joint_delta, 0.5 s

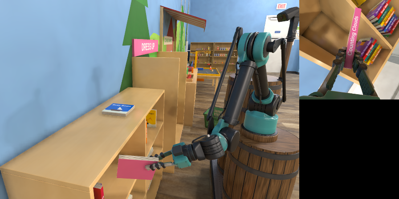R joints 32 44 154 -61 58 47, 726 -579 797, 7 -91 -42, 88 25 -40, 17. Camera 1343 -416 1276, -92 -25 -30, -26 97 0

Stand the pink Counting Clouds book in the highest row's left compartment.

R516509486518500525483
